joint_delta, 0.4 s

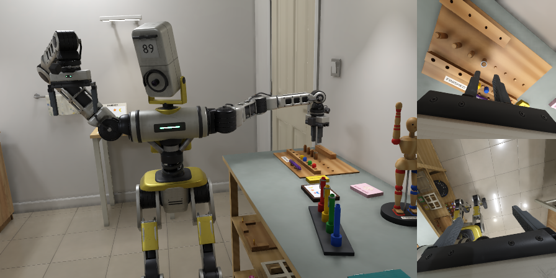R joints 8 139 27 101 -33 105 -151, 282 -289 398, 0 0 -100, 0 -100 0, 110. L joints 87 143 -85 61 -89 94 -153, -157 703 112, 0 -1 -100, 94 34 0, 29. Torso joints 331. Base. Camera 1418 -9 559, -96 11 -24, 13 99 -5

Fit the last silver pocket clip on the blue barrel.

L535494453475485462482500
